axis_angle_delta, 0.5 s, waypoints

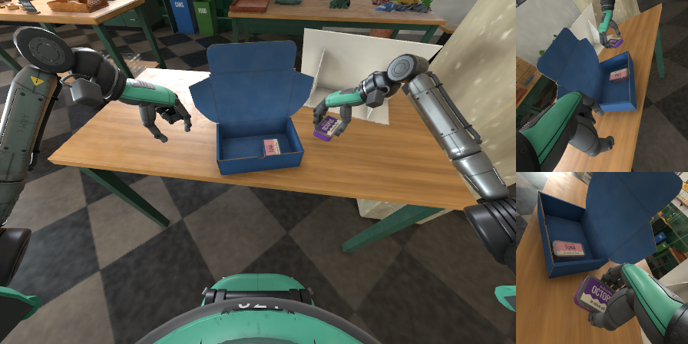R 577 -221 902, 0 0 -100, 63 77 -1, 54, tips 15 11 124, 21 79 125, 4 80 126, -12 80 121, -28 82 109. L 474 206 973, -1 0 -100, -62 78 0, 28, tips 15 -17 124, 15 -77 126, 6 -44 75, -10 -40 66, -21 -39 60. Base. Head 0 46. Camera 143 0 1264, 58 0 -81, 0 -100 0

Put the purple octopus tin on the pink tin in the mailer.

right position: -1.6 12.0 1.2; rotation: 0.01 0.00 1.00 33.2; gripper: 3.9; thumb: 0.0 2.2 -0.3; index: 0.0 -1.2 -0.2; middle: 0.0 -0.7 -0.1; ring: 0.1 -0.3 0.0; little: 0.0 0.0 0.0
left position: 0.0 0.0 0.0; gripper: 2.9; thumb: 0.0 0.1 0.0; index: 0.0 0.0 0.0; middle: 0.0 0.0 0.0; ring: 0.0 0.0 -0.1; little: -0.1 0.0 -0.1
base: 0.0 0.0 0.0
